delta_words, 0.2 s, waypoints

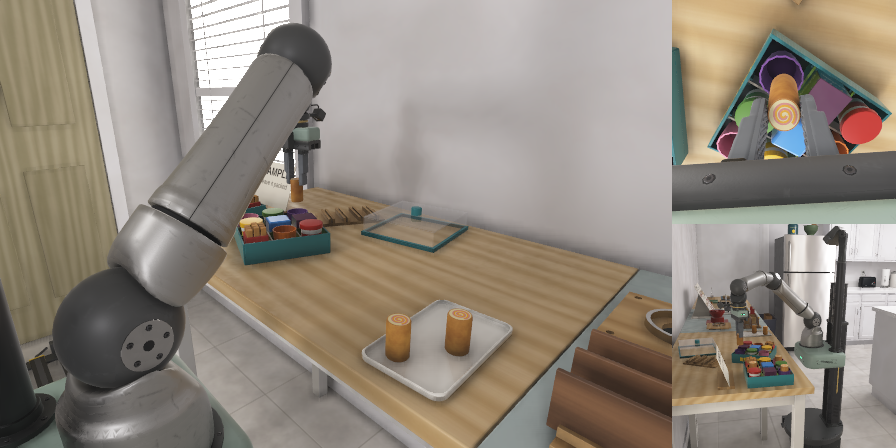R -95 203 950, 0 100 -1, 84 0 -54, 26. Base. Camera 339, 0 31 95, 100 1 0

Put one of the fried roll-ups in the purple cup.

R left 2 down 3 away 3 ccw 1 close 2 B500500500
